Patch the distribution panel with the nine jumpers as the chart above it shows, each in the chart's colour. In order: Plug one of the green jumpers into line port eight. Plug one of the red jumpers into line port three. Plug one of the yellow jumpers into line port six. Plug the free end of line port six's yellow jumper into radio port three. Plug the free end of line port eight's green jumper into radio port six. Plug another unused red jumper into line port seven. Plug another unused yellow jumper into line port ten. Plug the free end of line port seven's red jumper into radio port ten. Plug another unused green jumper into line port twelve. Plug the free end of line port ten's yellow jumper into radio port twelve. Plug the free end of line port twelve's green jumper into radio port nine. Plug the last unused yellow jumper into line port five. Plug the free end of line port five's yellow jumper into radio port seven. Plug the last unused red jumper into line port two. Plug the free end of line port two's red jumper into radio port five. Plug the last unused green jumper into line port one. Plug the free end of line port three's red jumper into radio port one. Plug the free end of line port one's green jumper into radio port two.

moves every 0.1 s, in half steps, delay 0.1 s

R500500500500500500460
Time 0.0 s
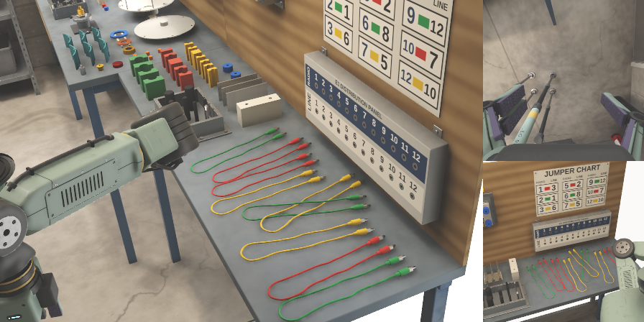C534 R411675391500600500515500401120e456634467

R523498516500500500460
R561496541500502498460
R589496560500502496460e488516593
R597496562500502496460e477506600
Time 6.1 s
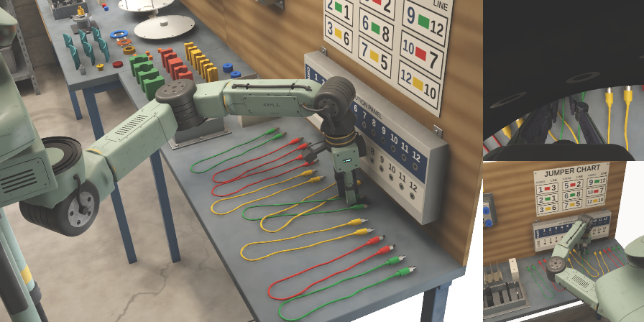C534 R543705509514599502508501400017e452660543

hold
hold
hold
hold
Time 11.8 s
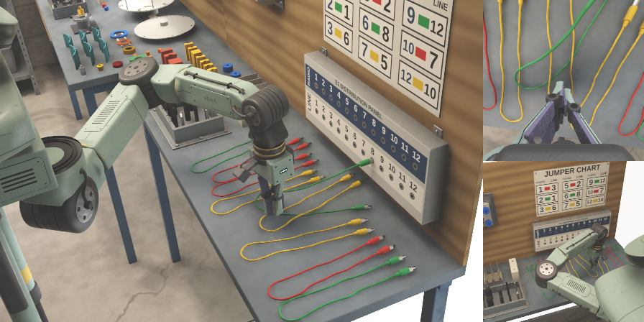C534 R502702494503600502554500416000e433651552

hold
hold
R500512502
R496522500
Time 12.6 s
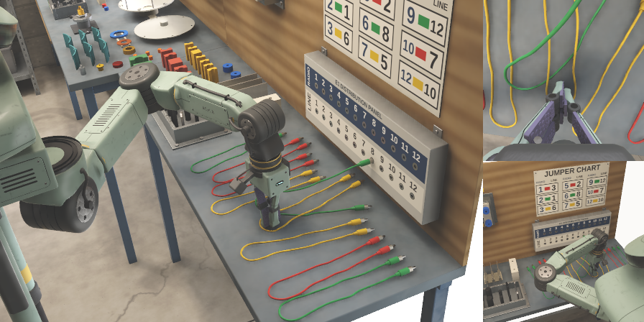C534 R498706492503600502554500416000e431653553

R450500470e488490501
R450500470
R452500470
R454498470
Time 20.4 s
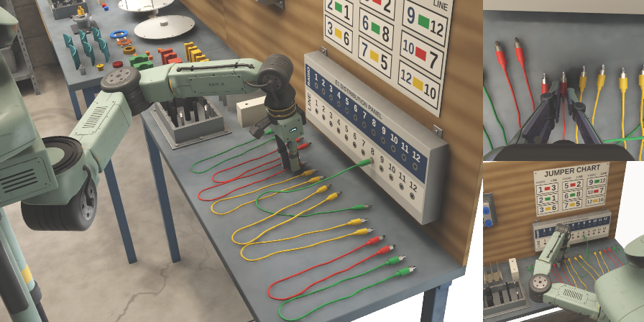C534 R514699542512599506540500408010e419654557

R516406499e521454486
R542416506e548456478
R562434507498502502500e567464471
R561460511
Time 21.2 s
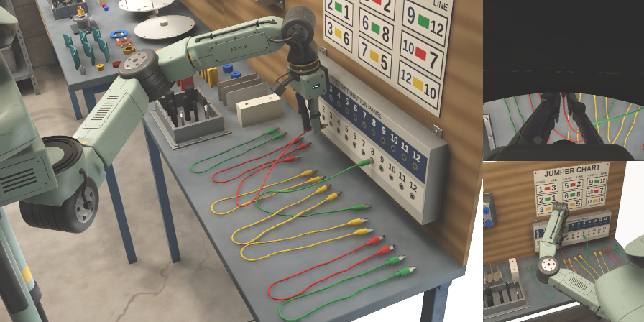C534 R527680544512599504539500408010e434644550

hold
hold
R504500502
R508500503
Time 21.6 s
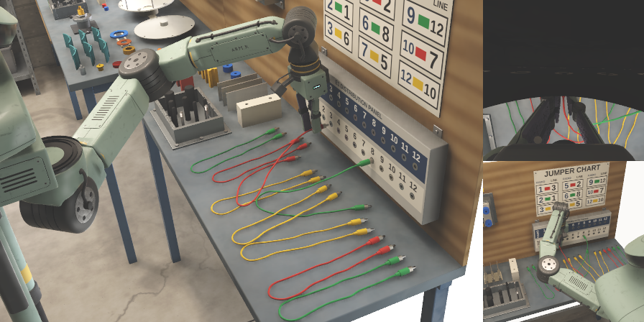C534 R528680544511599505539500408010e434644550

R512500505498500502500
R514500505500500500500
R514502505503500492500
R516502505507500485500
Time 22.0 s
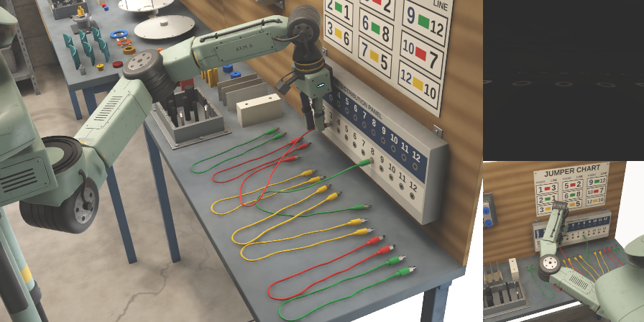C534 R530680545513599506539500408010e436644549

R517502507505500484500
R517502507
R515500507502500494500
hold
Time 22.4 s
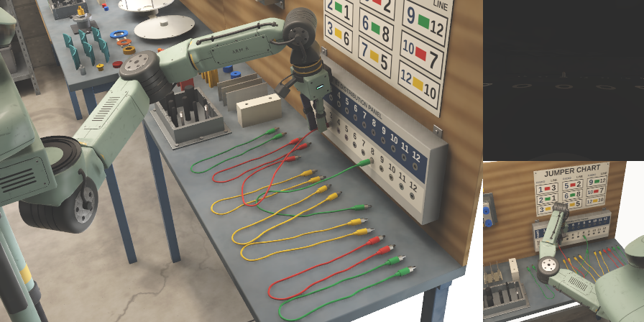C534 R531680546516598507539500408010e435645550

R510500505
R502500500500500496500
R498500500500500498500
R496498498500500500500
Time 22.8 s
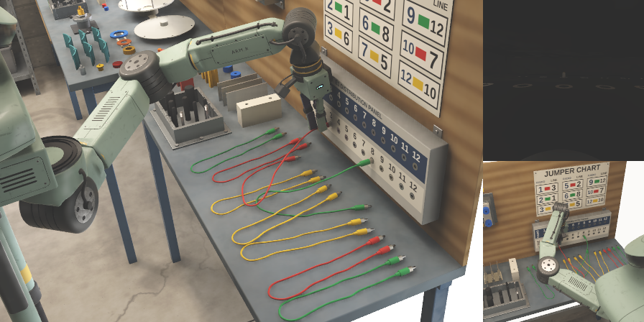C534 R531680546517598507539500408010e434645550

hold
hold
R496498498500500500510
R496498498500500500507
hold
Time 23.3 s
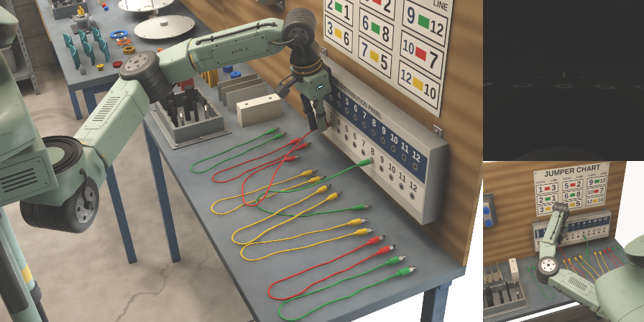C534 R531680545517598507539500408015e434645551

hold
R498498498e498492498
R488482479500496502500e492482497
R476466456500492502500e488476497
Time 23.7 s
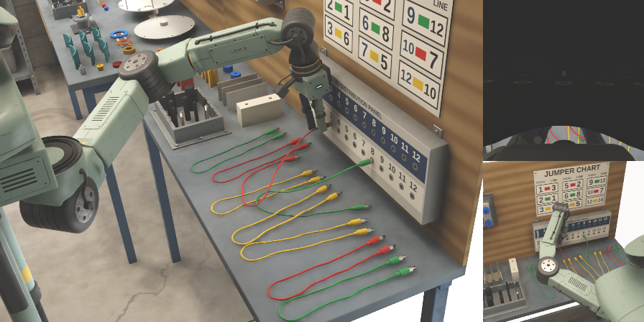C534 R530680545517598507539500408018e433643550

R476474426498488502500e499478494
R484500406498482504500e511486491
R490530401498478506500e523498490
R493554411498480506500e523510494
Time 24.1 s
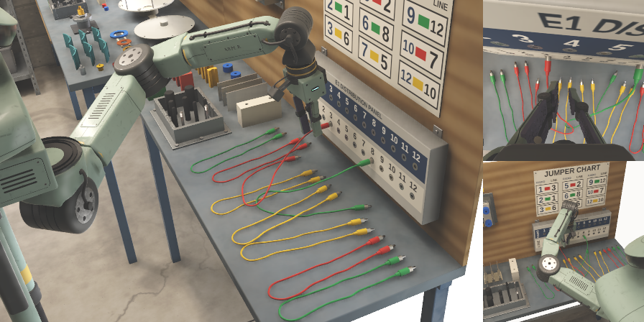C534 R526676529514599508549500413018e434640549

R497578440498488504500e516528501
R503594460e514540505
R505592482e507544509
R506582495498500500500e503540508
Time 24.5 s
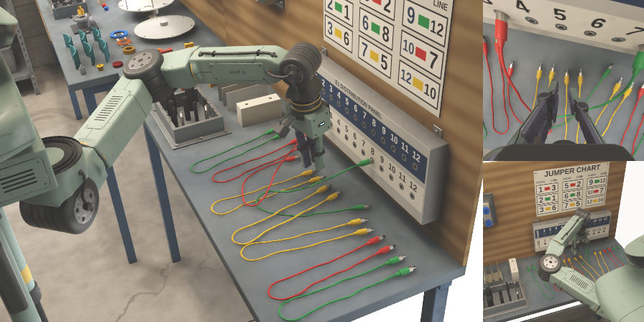C534 R526693517511599508555501416018e438647549

R504548502
R502518502
hold
hold
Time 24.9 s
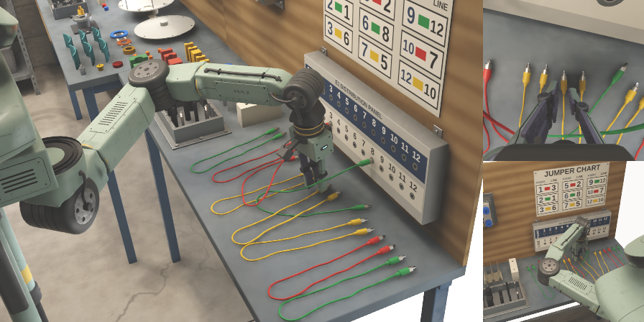C534 R526701517511599508555500417018e438650550

R500510500
R500522500
R500524500
R500516500
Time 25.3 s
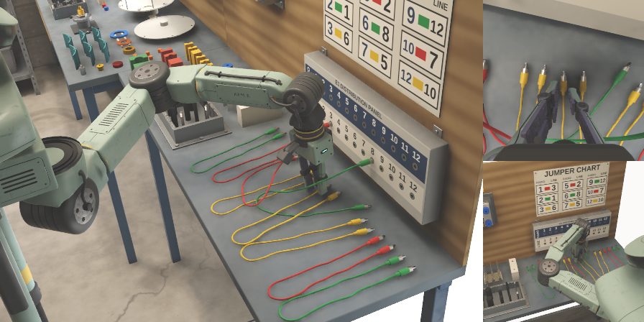C534 R527705517511599508555500417018e438652550

R500508500
hold
hold
R500504500500500500482
hold
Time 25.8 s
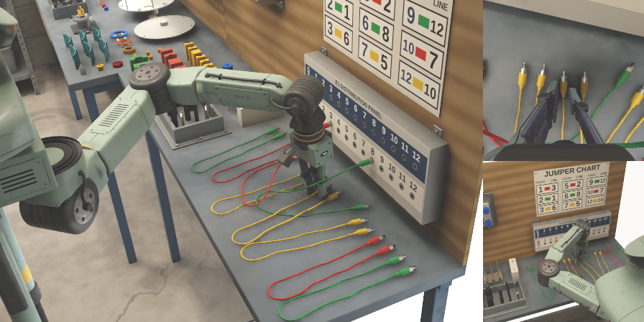C534 R526705517511599508555500417016e438652550

hold
R500504498
hold
hold
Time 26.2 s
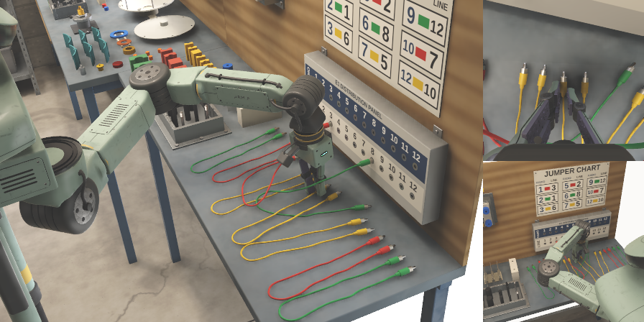C534 R526705517511599508555501417011e438652550

hold
hold
hold
hold
R498466498
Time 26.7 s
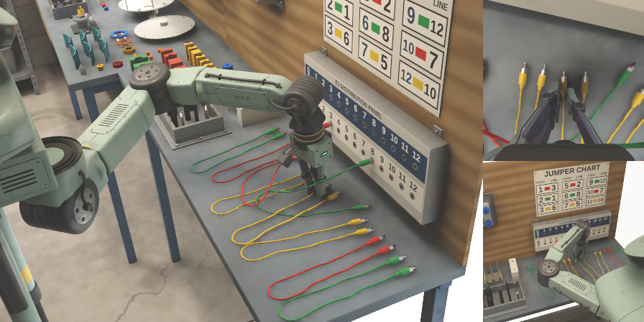C534 R526705517511599508555500417010e438652550

R498428498e497462494
R504400500500504500500e505450486
R514402501500510502500e514454481
R532422505498522502500e526470478
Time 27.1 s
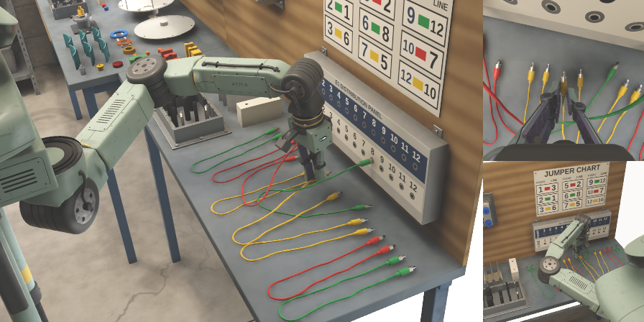C534 R527690517512599508554500416010e439644548

R544442508498530502500e536480475
R547468512500522502500
R543484514
R527496510
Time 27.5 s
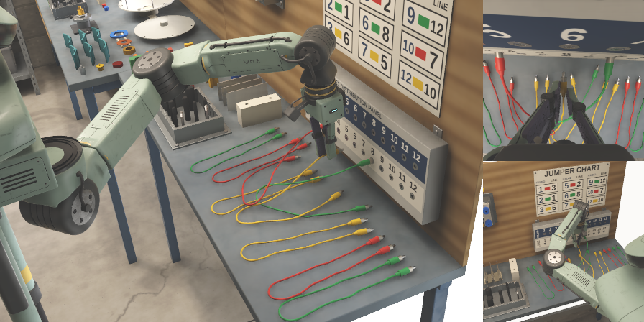C534 R535680519511599504540500408010e446642543

hold
hold
hold
R500500500500502500500
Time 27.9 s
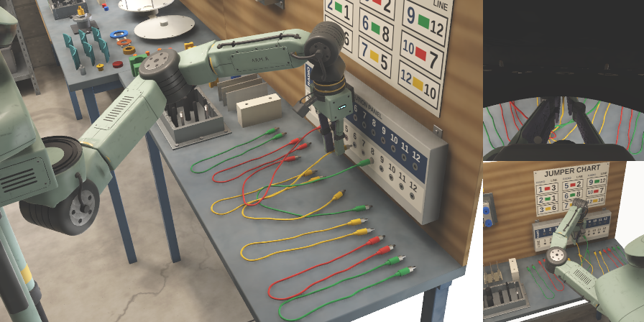C534 R537680520511599505540500408010e447642543

R502502500
R506502502500500498500
R510500503
R512500503
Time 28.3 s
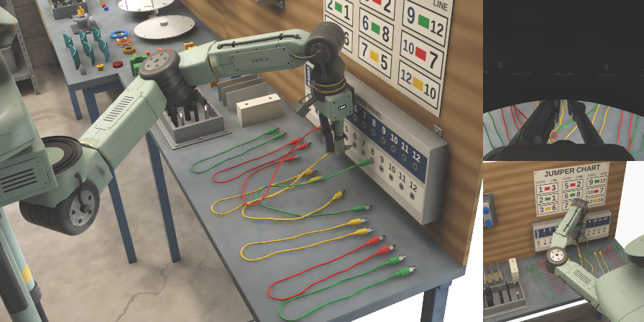C534 R538680520512599505539500408010e447642542

R514500505502500496500
R515502507505500490500
R517504507505500488500
R519504508503500488500
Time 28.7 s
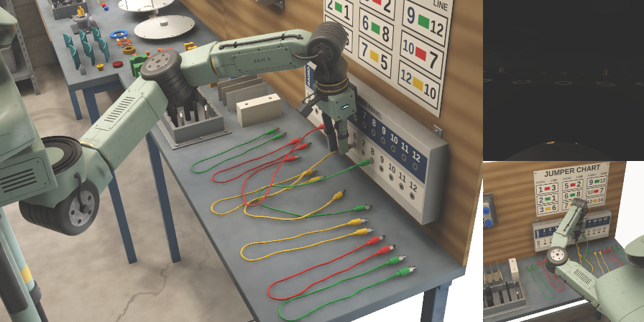C534 R540680521514599507539500408010e447642542

R517502507
R515502507
R512502505
R506500502502500496500
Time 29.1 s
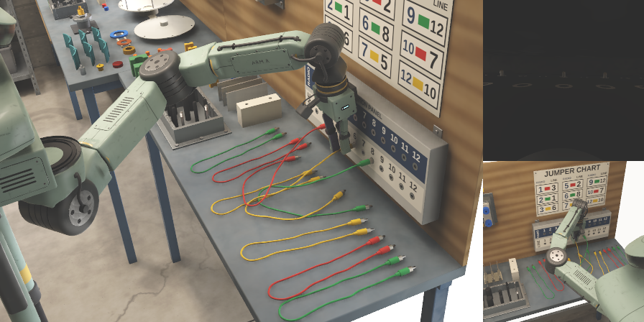C534 R541680521516598507539500408010e447643543

R502500500500500498500
R498498500
R496498500500500500500
Re496492500
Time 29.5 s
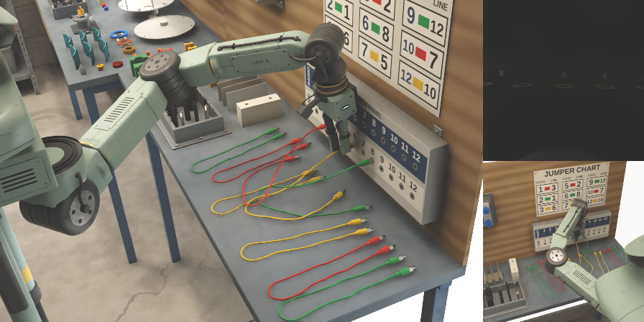C534 R541680521517598507539500408010e447643543

hold
hold
R496498498500500500510
R496498498500500500507
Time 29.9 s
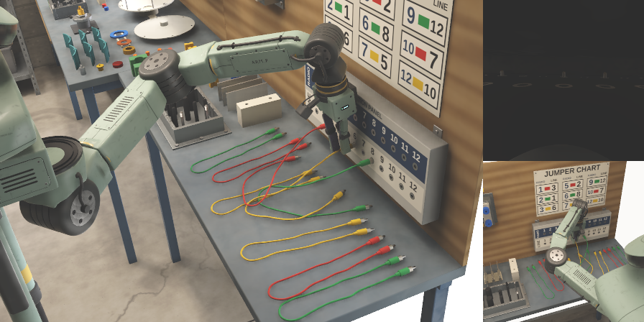C534 R541680521517598507539500408011e447642543

hold
R500500500
R498496498500498500504
R485474485500494502500
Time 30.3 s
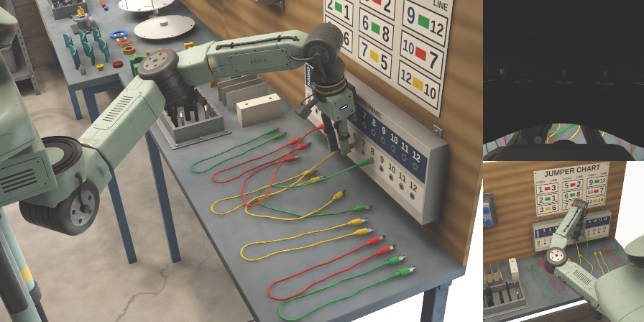C534 R540680521517598507539500408018e446642543

R470448469498488502500
R462442453498476504500
R465460443498468506500e504462482
R482520456498476506500e507492493
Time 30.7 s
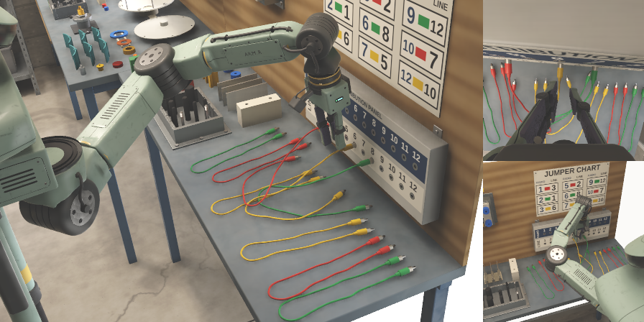C534 R534671514514599508550500413022e445635541

R498578482e503530510
R506616501e502554520
R508614503e502556518
R506604502e503550514
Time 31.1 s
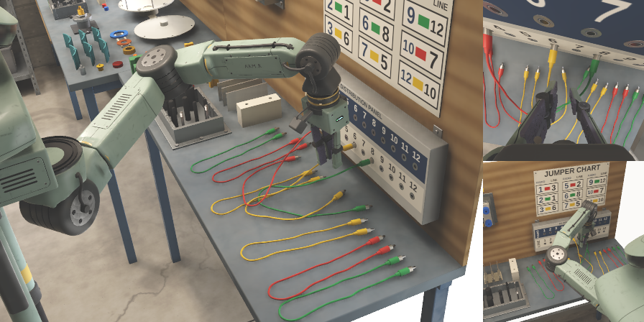C534 R534687510511599508556500417022e446644544

R506586502e501540510
R504554502
hold
hold
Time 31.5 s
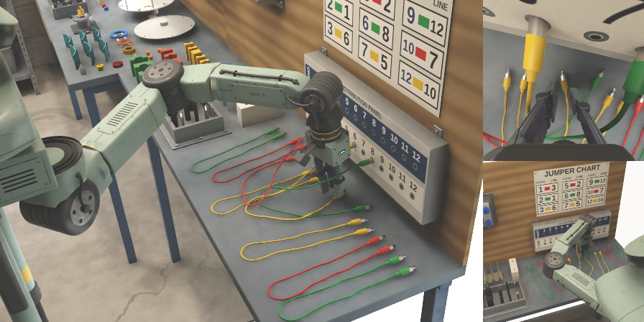C534 R535702510511599508556500417022e446649545

hold
hold
R500512500
R500522498
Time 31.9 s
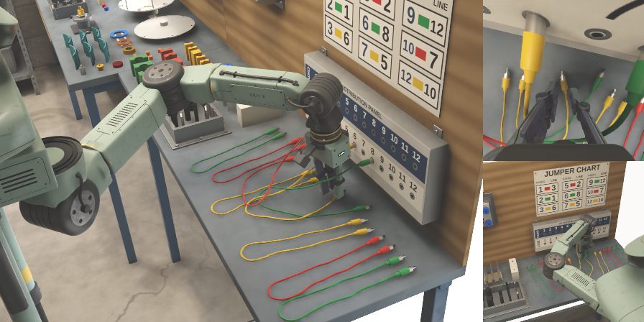C534 R535701510512599508556500417022e446650545

R500524500
R500516500
R500508500
hold
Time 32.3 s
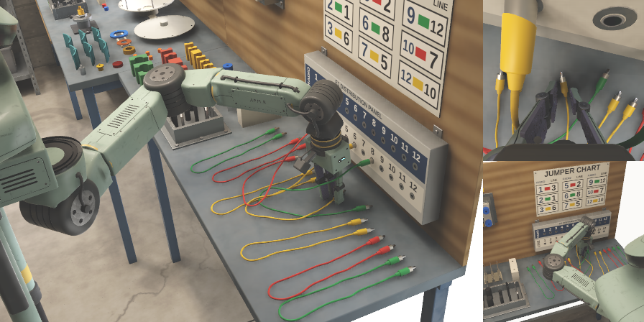C534 R534705510512599508556500417021e447651545

R500506500500500500478
hold
hold
hold
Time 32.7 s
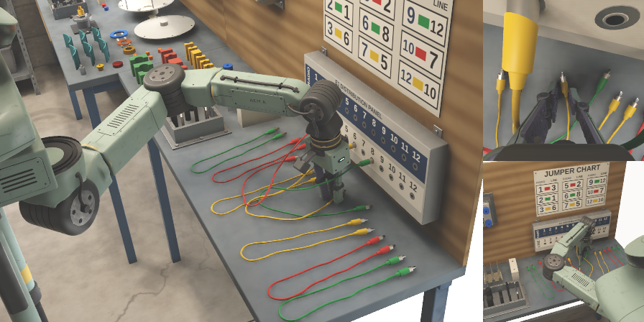C534 R534705511511599508556500417013e446651546

hold
hold
hold
hold
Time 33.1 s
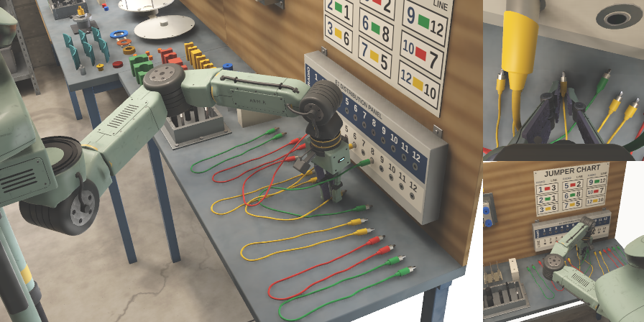C534 R534705511512599508556500417010e447651545

hold
hold
R500466498
R498426496e499462492
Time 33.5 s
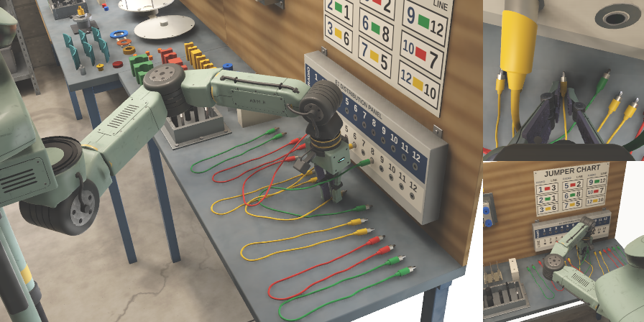C534 R534704510512599508556500417010e446651545

R492394495e497446488
R490388495e497444486
R490386495e497448484
R490390501e498448482
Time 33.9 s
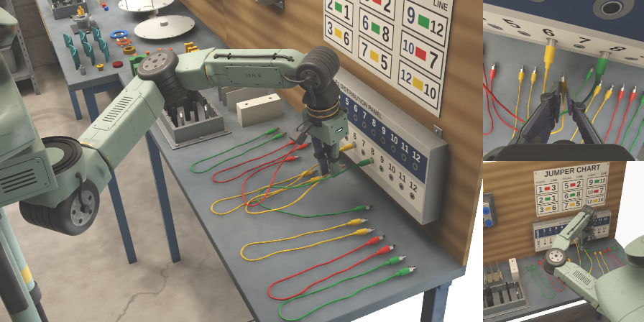C534 R533681509512599508556500417010e446640543

R483410531500506502500e482462495
R478438568500512502500e467480511
R476462596500516502500e458496523
R475474608500518500500e454506526
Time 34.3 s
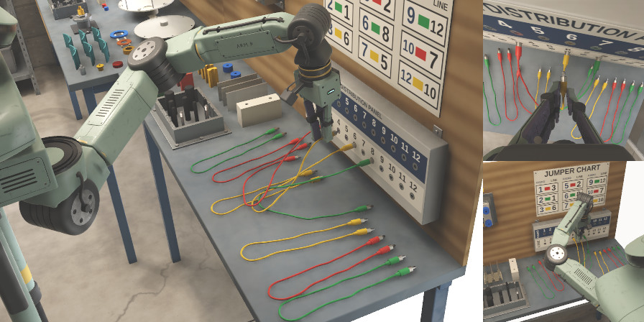C534 R529666521512599507550500413010e440634544

R474482612500520500500e458504523
R479482605500518500500
R497486578502512500500
R514494547
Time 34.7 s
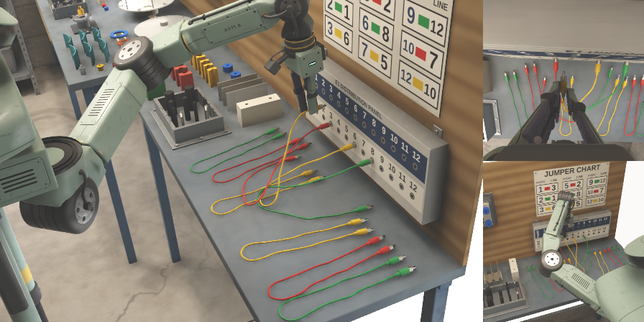C534 R525662542513599504539499408010e434636547

R516500519
hold
hold
R500500500500500500500
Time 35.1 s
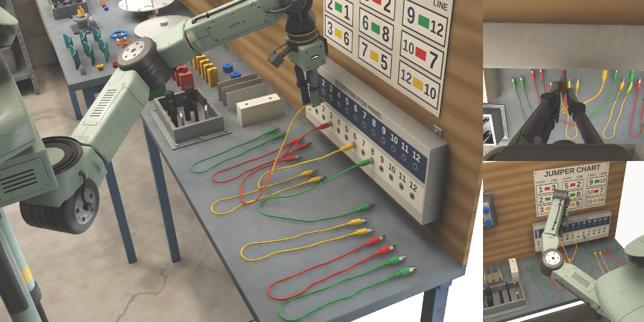C534 R527662544513599506539500408010e436636546

R502500500
hold
hold
R504500500500500502500
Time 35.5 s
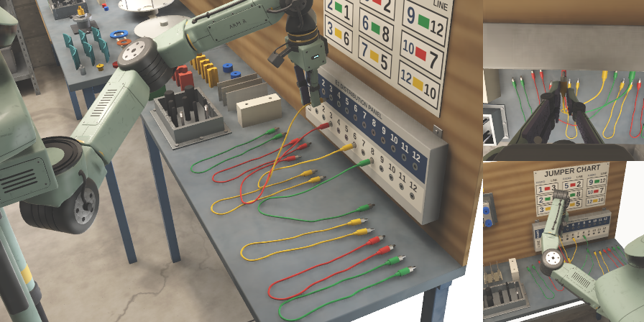C534 R527662544512599505539500408010e436636546

R510498501498500504500
R514498503
R514500505
R516502505
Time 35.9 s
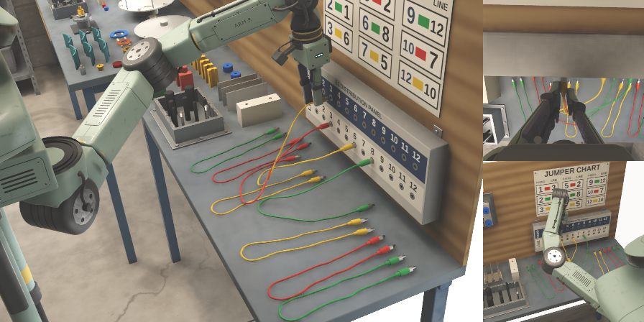C534 R529662545510599504539500408010e439635545

R519502508502500498500
R519504508502500496500
R521504508503500492500
R516504505
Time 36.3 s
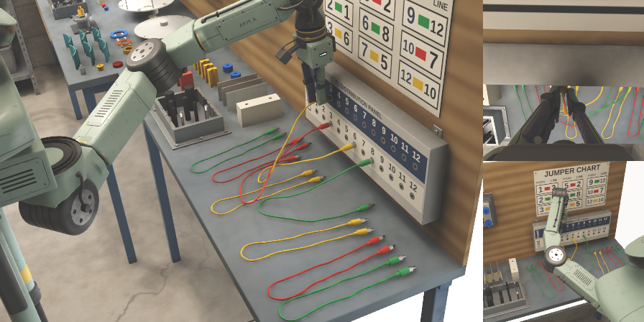C534 R531662546510599505539500408010e441636544

hold
R510502503500500496500
R504502500500500498500
R500500500500500500500
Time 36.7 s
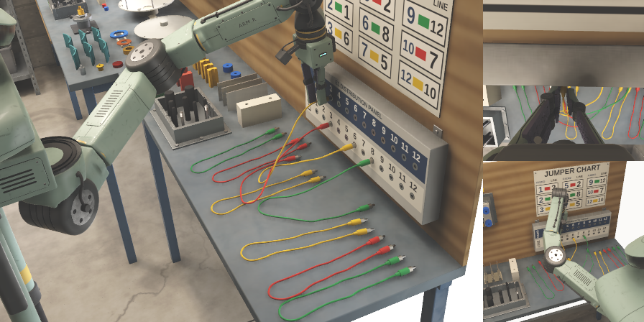C534 R531662546511599504539500408010e441636544

R498500498
R498500498
hold
hold
R498500498500500500510
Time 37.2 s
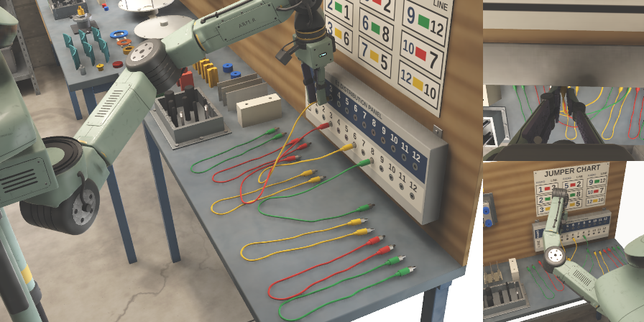C534 R531662546511599505539500408010e441636544

R498500498500500502507
hold
hold
R495490488e494488498
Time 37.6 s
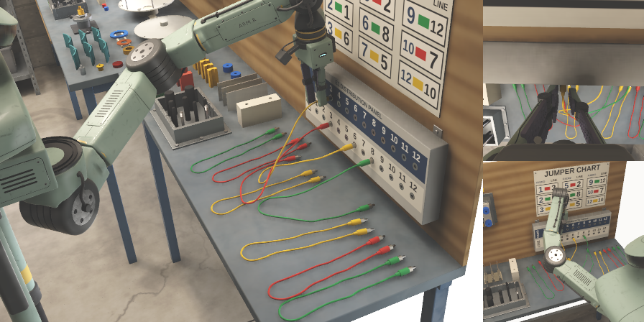C534 R531662545510599505539500408017e441636544

R489472463498502500500
R492468431498504502500
R506482406498506504500
R517496389499508506500e534488473
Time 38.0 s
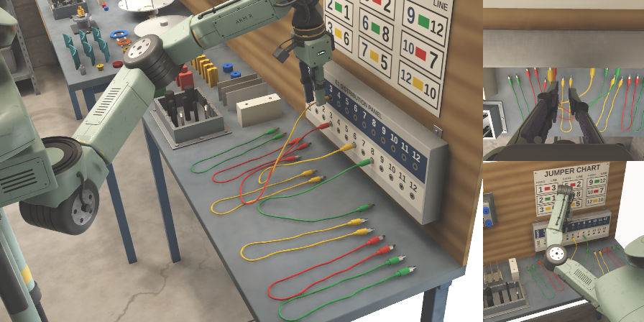C534 R530657533509600503537500407017e442633542

R520500385499508506500e541488467
R520500385498508504500e543490465
R520502385498508504500e547496462
R521514391498508504500e547500464
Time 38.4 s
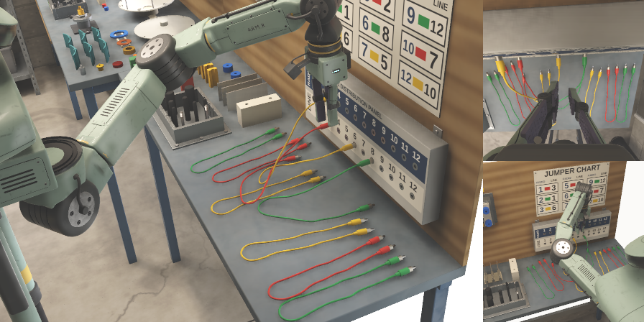C534 R534658509506600502531501405017e451631535

R520536401498508504500e545512470
R518562429498504504500e533528485
R515588459e522542502
R513602487e509548517
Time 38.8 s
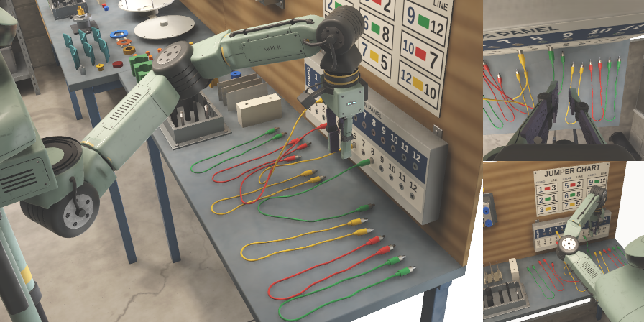C534 R538669493503600502528501404017e459635531

R510608501e502552522
R510602505e500550520
R507600507e500550518
R503588510e496546518
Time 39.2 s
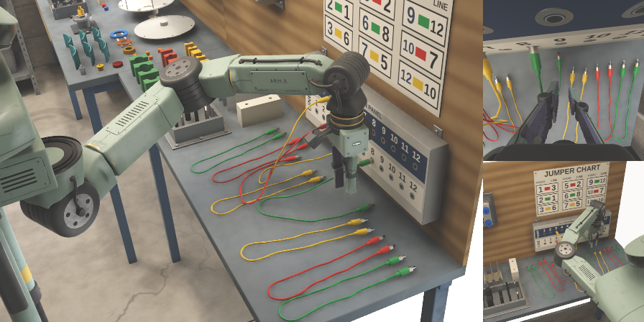C534 R540693494503600501528500404017e459646534

R499576516e493540517
R497550514e493526513
R497524508e495512508
hold
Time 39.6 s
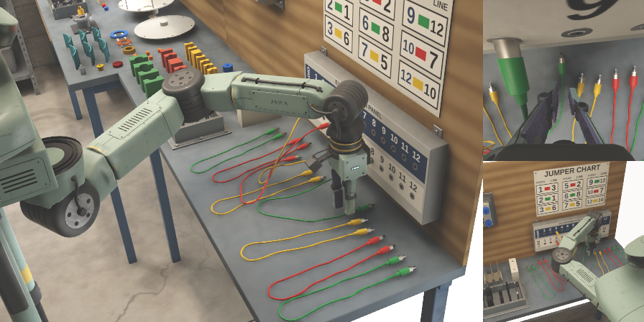C534 R539702496503600501528500404017e458651537

hold
hold
R500512502500506500500
R500522502500510500500
R500526502
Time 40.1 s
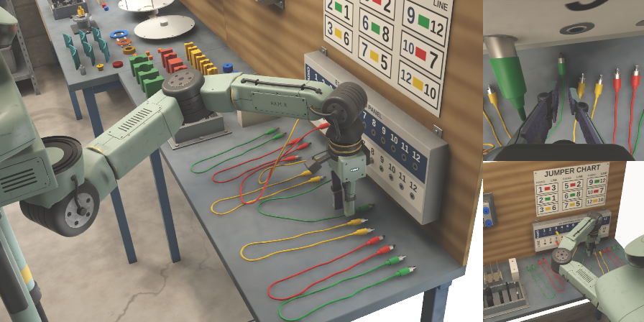C534 R539705496503600501524500403017e458653538

R502518500
R500510500
hold
hold
R500506500498500500482
